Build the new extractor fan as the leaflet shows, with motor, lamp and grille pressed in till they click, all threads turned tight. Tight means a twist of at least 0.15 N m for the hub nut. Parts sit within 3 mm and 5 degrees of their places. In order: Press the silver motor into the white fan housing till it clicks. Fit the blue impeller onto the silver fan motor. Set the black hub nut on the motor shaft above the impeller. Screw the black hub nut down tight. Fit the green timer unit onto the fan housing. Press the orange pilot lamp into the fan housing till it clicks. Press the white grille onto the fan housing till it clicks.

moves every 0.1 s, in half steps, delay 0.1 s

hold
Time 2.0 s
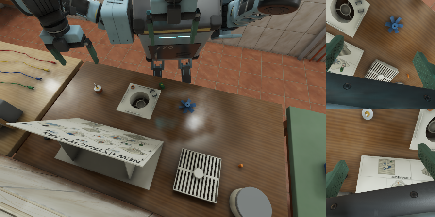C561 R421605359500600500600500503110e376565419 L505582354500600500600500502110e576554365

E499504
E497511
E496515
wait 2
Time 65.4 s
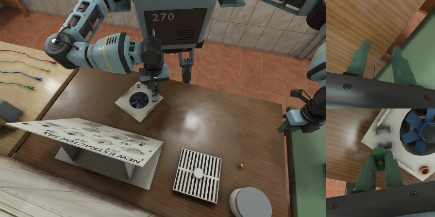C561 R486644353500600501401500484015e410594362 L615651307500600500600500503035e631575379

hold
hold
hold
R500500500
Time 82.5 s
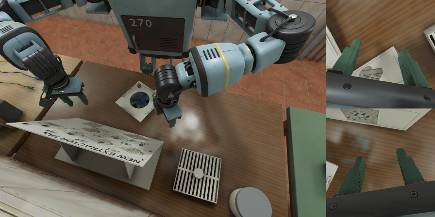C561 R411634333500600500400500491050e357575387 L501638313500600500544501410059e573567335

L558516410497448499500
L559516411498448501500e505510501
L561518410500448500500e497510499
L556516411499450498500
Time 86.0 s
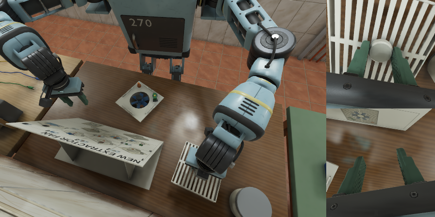C561 R411633333500600500400500491050e357575387 L526646272500600499590500456035e570575334

L482436587501552502500
L474446594501552502500e543462518
L468454598502552499500e530466515
Re498494501 L460464598502552499500e515476510
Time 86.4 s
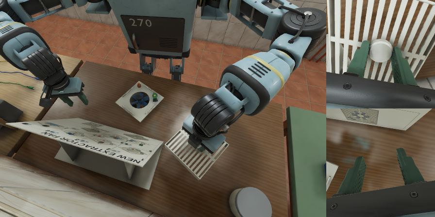C561 R411634333500600500400500491050e357575387 L523631291499600499566500425035e583566339

L452470596503552501500e506480506
L446474593503552501500
L438480592502552499500
L434484588500552500500
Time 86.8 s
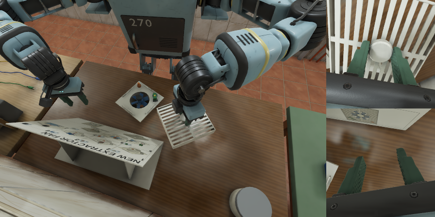C561 R411633333500600500400500491050e357574387 L513624312500600500532500405035e584561340

L426488583500552500500
L421494579502552499500e435488480
L416500573503552501500e423490480
L413508565501550502500e415500483
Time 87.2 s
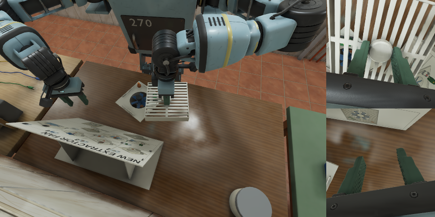C561 R411634333499600500400499491050e358574387 L497622331500600499492500400035e573559336

L410516560500550500500e407508485
L411526550500550500500e405516489
L417540540501548502500e410526493
L441548526501538502500
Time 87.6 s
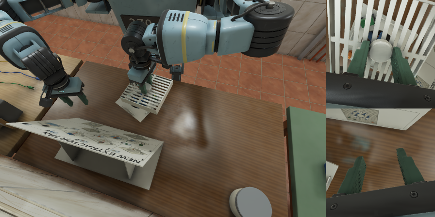C561 R411634333499600500400499491050e358574387 L477625344500600500454500411035e552560333

L466546513498526501500
L487530505498514501500
R500500500
hold
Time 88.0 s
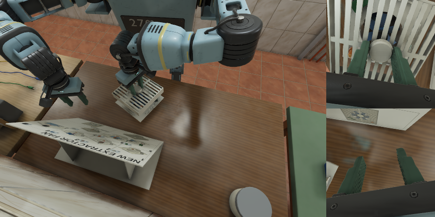C561 R411634333500600500400500491050e357574387 L468635348500600500436500423035e542566333

hold
L504514500500498504500
L509526499500498507500
L509530499501500509500
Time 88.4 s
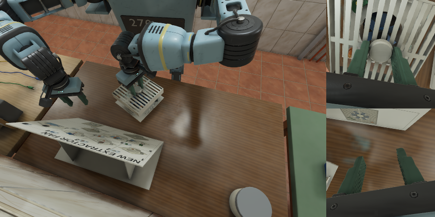C561 R411634333500600500400500491050e357574387 L469636348498600500437499423035e543567332

L505528501499500510500
L503522501
L500514500
L493508500
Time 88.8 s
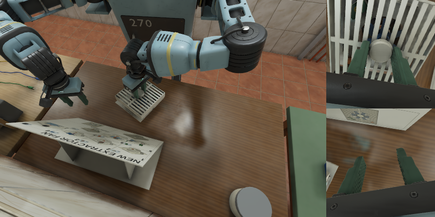C561 R411634333500600500400500491050e357574387 L470642348493600499437495423035e547571332

L488504500
L487500498
L488500500
L493502500501500497500
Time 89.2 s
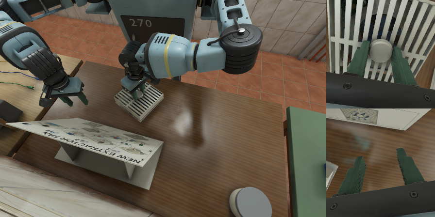C561 R411634333500600500400500491050e357574387 L468643347493600499437495422035e545572332

L495504499500500493500
L496506500499500491500
L497508499500500493500
L500514500
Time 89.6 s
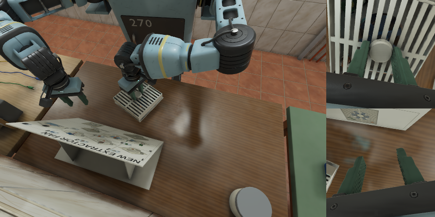C561 R411634333499600500400499491050e357574387 L467644347498600499437498422035e541572332

L500518500
L500524500e494506501
L500528500
L500528500
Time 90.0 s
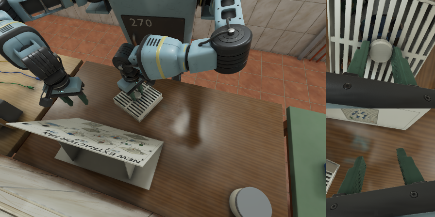C561 R411634333499600500400499491050e358574387 L467645347499600500437499423035e540572333

hold
hold
hold
L500508500
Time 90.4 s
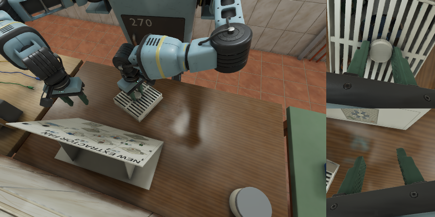C561 R411634333499600500400499491050e358574387 L467645347499600500437499423035e540572333

L500492500
L500488500
L500488500
hold
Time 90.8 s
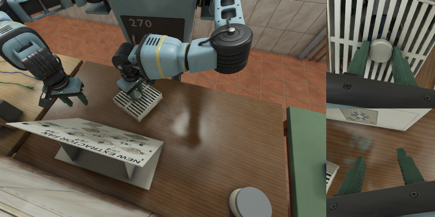C561 R411633333500600500400500491050e357574387 L466644347499600500437499423035e540572332

hold
L500498500
L500502500
L500508500499500498514
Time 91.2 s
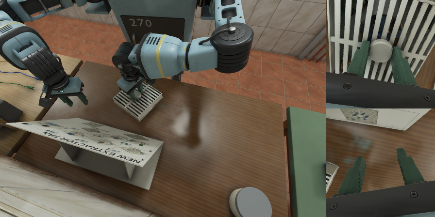C561 R411633333500600500400500491050e357574387 L467644347499600500437499422035e540571333

hold
hold
hold
hold
hold
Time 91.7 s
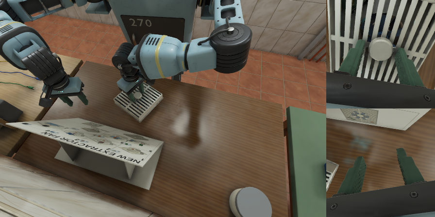C561 R411634333500600500400500491050e357574387 L467645347500600499437499422049e540572333

L503464501
L509428499
L527414495
L547420493502500499500e552450502
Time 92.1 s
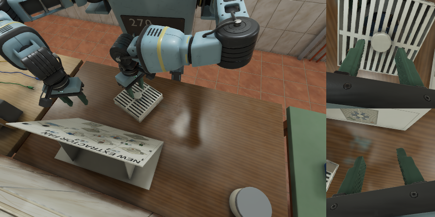C561 R411633333500600500400500491050e357574387 L468634347500600499437499423049e542567333

L553438492e558460503
L547462493e551476504
L528482497
L511494498
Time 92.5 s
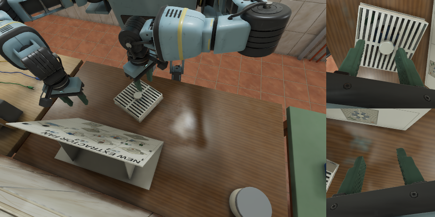C561 R411633333500600500400499491050e357574387 L479622346499600500437499422049e553559333

hold
hold
hold
hold
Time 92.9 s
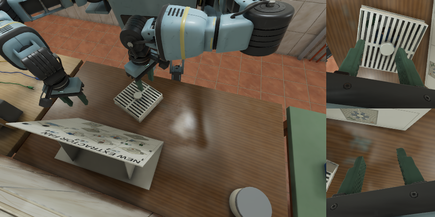C561 R411634333500600500400500491050e358574387 L479622345500600500437500422049e555559333

hold
hold
hold
hold
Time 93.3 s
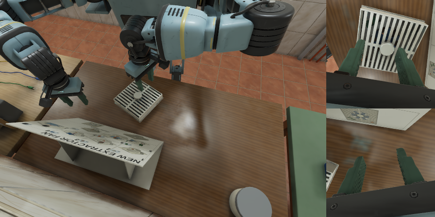C561 R411634333500600500400500491050e358574387 L479622345500600500437500422049e555559333

hold
hold
hold
hold
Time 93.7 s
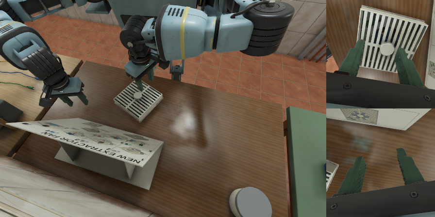C561 R411634333500600500400500491050e358574387 L479622345500600500437500422049e555559333

done
